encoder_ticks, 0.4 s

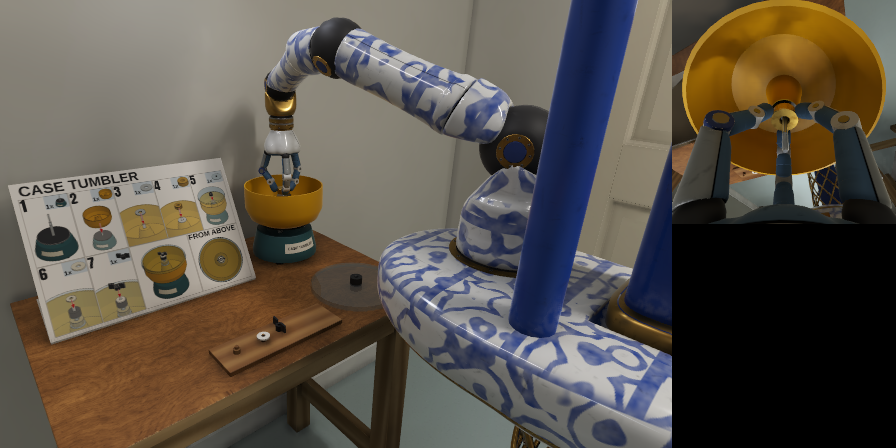R joints -18 64 -44 59 41 71 123, 666 -20 183, -1 -1 -100, -81 -59 1, 28, tips 0 -22 146, 20 12 146, -18 10 145. Torso joints 572. Base. Camera -223 613 510, 68 -63 -36, -67 -74 3
1841,2780,1543,2720,2516,2856,3447,28,0,-22,146,20,12,146,-18,10,145,572,0,0,2048

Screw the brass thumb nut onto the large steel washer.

1889,2748,1663,2717,2402,2825,2864,34,0,-24,146,22,12,146,-21,13,146,572,0,0,2048
